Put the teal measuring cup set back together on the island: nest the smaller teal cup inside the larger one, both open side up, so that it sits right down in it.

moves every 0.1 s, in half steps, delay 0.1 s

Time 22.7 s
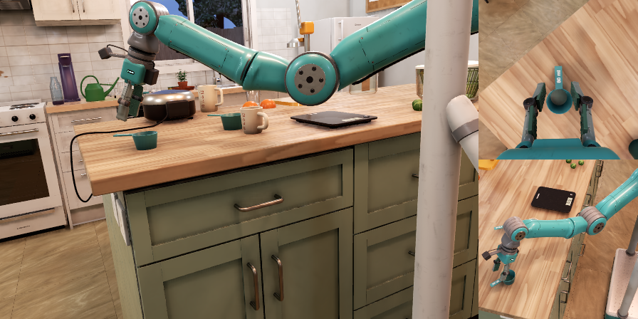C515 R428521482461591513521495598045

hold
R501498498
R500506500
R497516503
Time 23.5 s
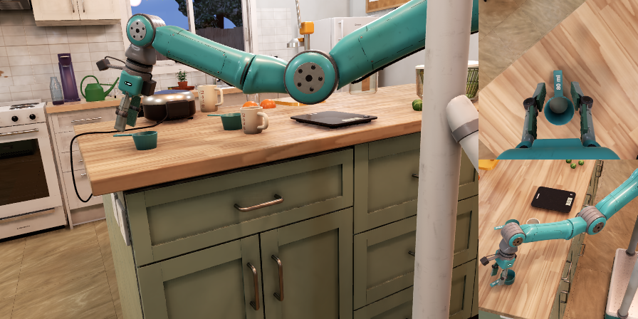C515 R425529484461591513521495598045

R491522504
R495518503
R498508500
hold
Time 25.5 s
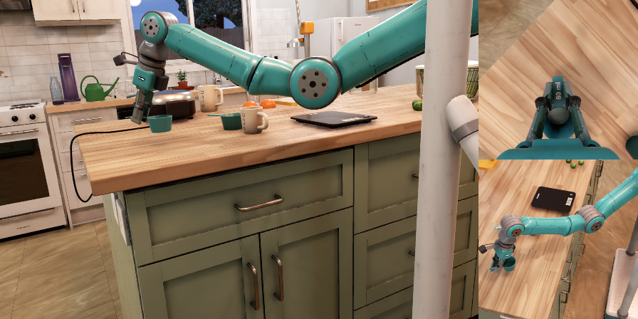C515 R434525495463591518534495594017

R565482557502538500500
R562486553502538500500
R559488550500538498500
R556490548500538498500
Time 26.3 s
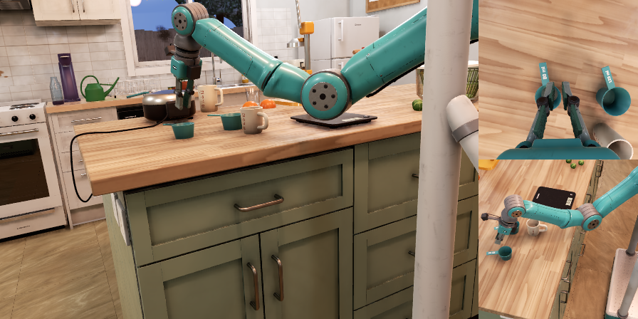C515 R459521518479591535579495561013

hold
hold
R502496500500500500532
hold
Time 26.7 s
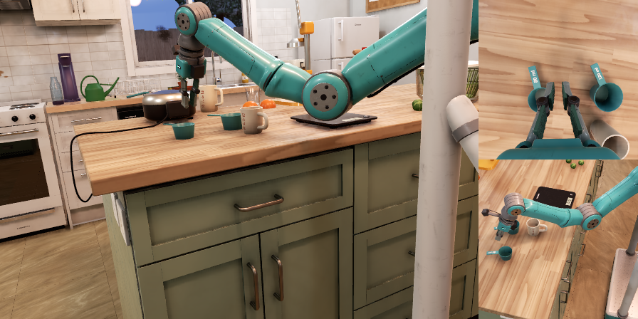C515 R462521520481591537583495556013

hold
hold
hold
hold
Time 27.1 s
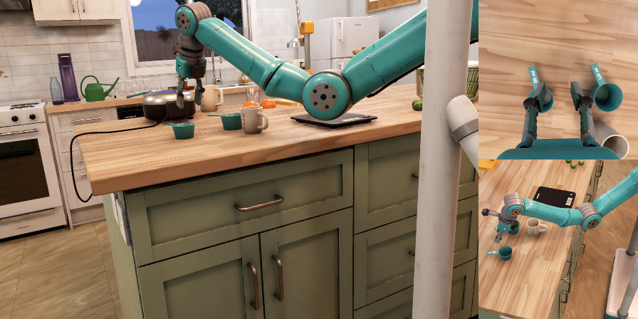C515 R462520520481591537583495556045

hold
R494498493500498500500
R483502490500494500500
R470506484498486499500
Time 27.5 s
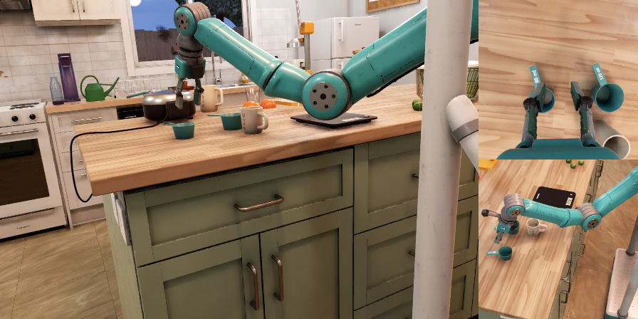C515 R460521519481591536582495557045

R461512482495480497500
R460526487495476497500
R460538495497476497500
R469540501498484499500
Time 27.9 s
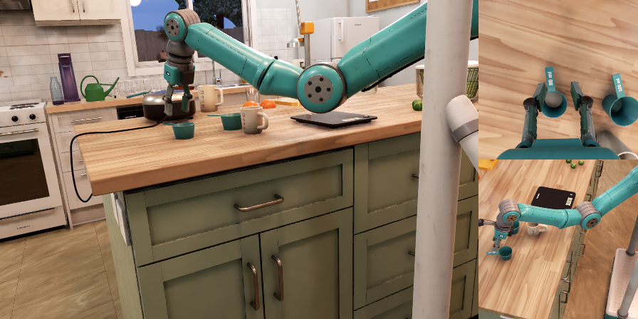C515 R452526517478593530572495569045

R482536504
R492530508500498502500
R496522507
R499512502
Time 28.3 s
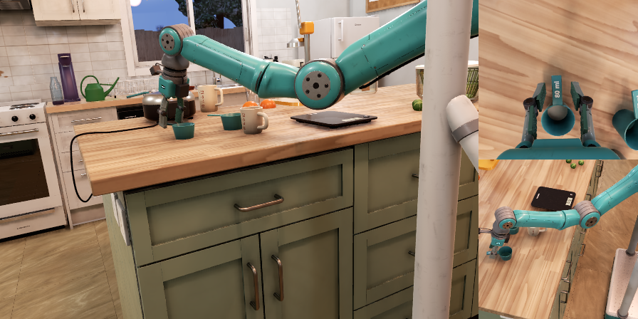C515 R447534518477593529569495573045

hold
hold
hold
R502496500500500500468
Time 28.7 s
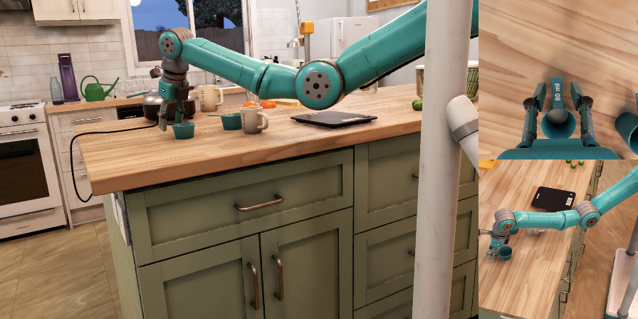C515 R447535518477593529569495573045

hold
hold
hold
hold
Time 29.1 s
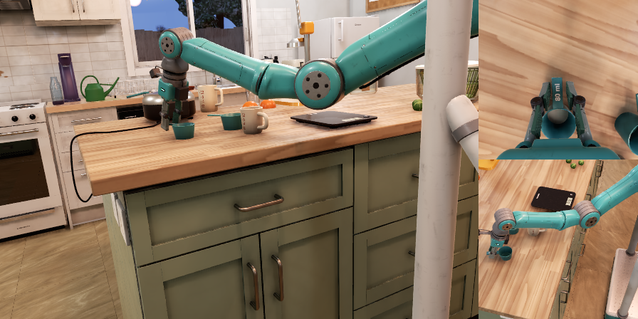C515 R447535518477593529569495573019

hold
R504492501
R507480503
R514466507500504500500
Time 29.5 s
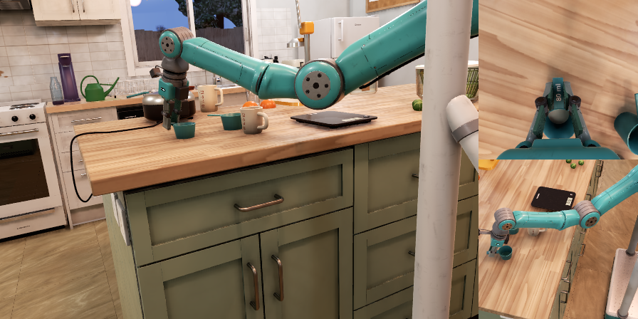C515 R447535518477593529569495573017

R531452517500512500500
R548450528500520500500
R562460535500528500500
R567470540500534500500
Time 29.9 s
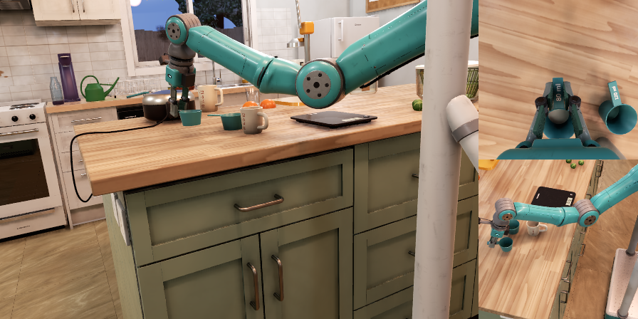C515 R455526523480593531576495565017

R565478540500536498500
R564484538500536498500
R564488538500536500500
R564490538500536500500
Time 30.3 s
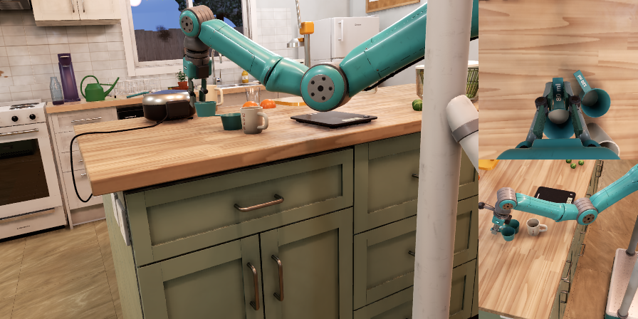C515 R468522532489593535590495542017

R565490540500536498500
R567492540500534498500
R567494540502530500500
R560496535500524500500
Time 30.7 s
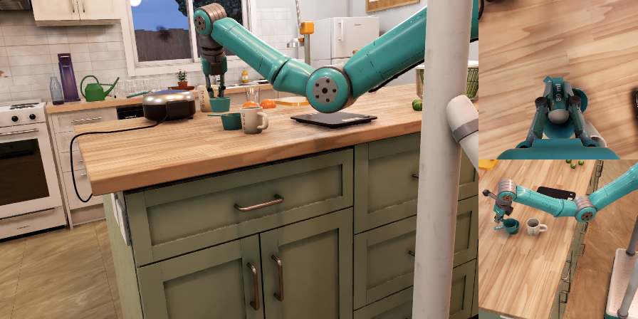C515 R482520541498593537598495517017

R545496526500514498500
R528496516500506500500
R514496505
R506496501
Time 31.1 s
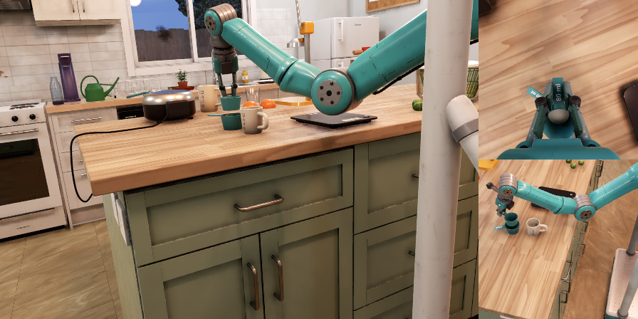C515 R491521546502593537600495508017

hold
hold
R500508502501502498500
R501520504
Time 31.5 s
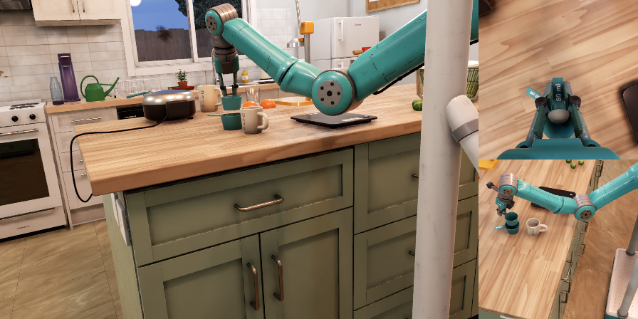C515 R491521546502593537600495508017

R502534501502500500500
R502540501
R502536500
R501524498
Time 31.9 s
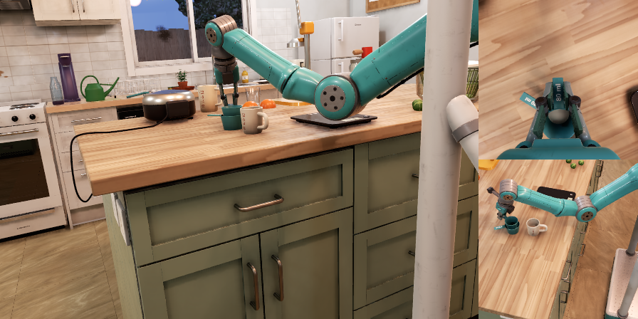C515 R491529547503593538600494507017

R503518497
R502514500
R502506500
hold
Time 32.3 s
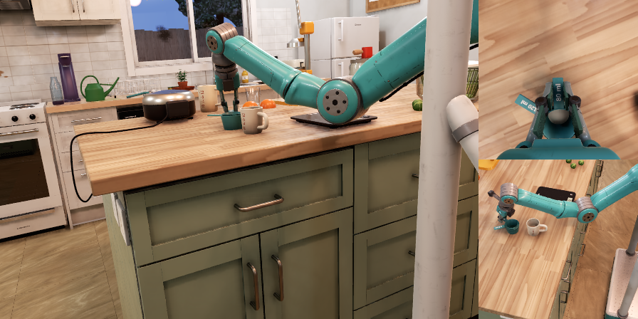C515 R491533547503593538600494507017

hold
hold
R502500500500500500519
hold
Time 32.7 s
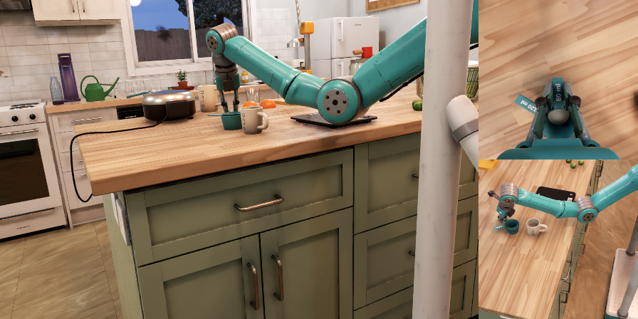C515 R491533547503593538600494507017

hold
hold
R501496498
hold
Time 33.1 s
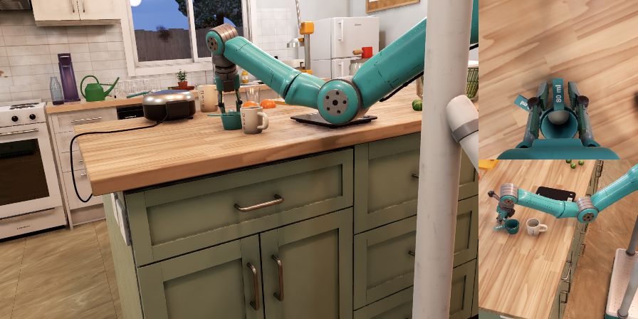C515 R491533547503593538600494507036

R501488496
R502476491
R500454484502500501500
R501430477507498504500
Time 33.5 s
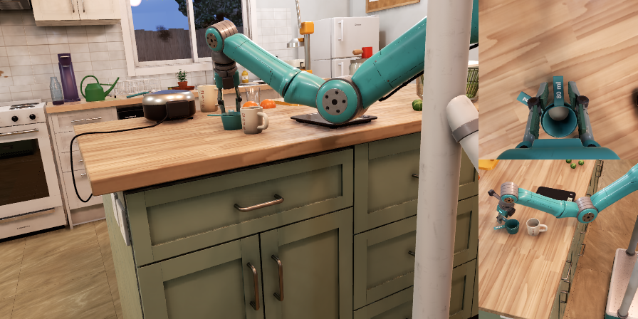C515 R491530546503592538600494507036

R500416473512496509500
R498412474515494513500
R497424480515494513500
R501444485510496508500
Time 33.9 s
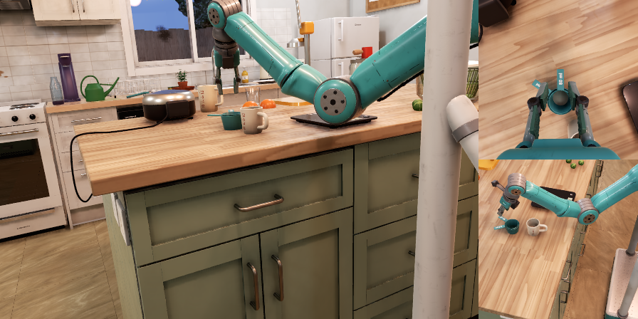C515 R490513540494588547599501511036

R502468491505498503500
hold
R502496500
hold
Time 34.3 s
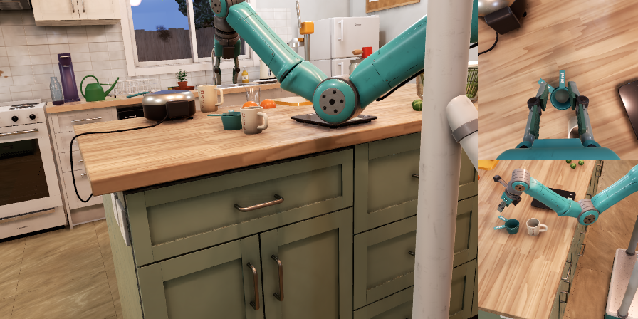C515 R490507539491587549599503512036

hold
hold
hold
hold
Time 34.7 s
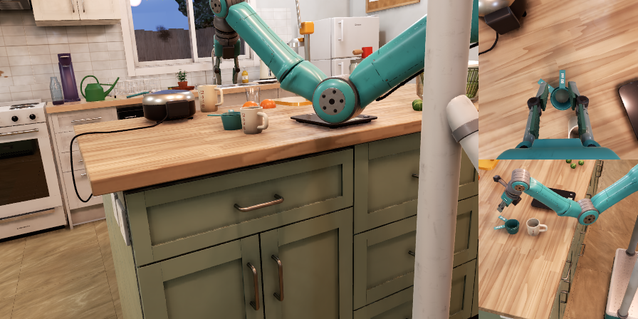C515 R490507539491587549599503512036

hold
hold
hold
hold
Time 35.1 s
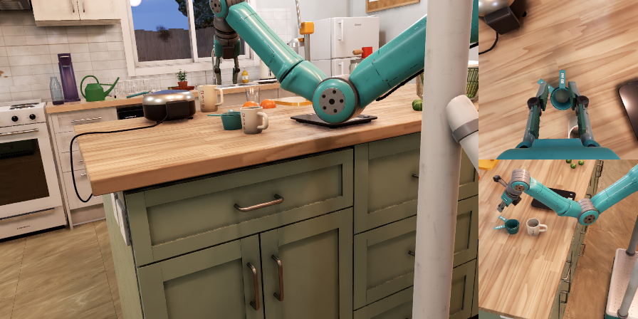C515 R490507539491587549599503512036

R501496498500500502500
hold
hold
R504498499
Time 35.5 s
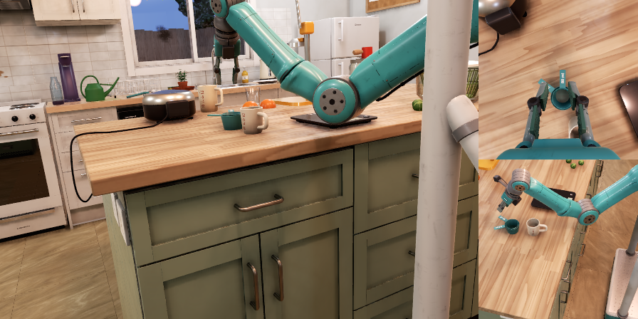C515 R490507539491586549599504512036

hold
hold
hold
hold
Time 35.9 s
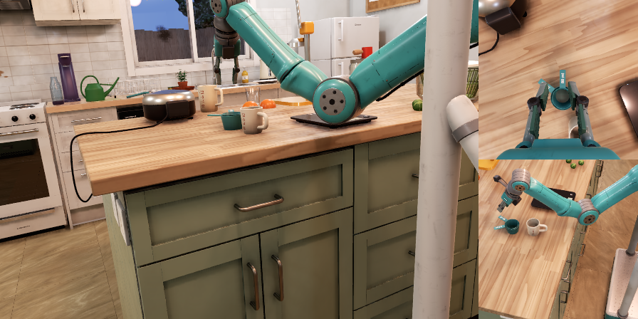C515 R490507539491586549599504512036

done
